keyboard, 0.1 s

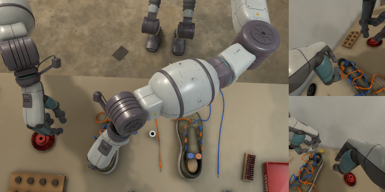R -281 817 135, 32 92 -22, -24 -15 -96, 3, tips 21 41 153, 24 75 155, 8 54 93. L -130 851 53, 2 100 3, 55 -3 83, 9, tips 24 -37 133, 26 -79 135, 8 -54 93. Base. Camera 1023, -1 96 27, 100 1 0

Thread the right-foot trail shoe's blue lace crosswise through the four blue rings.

L> r11
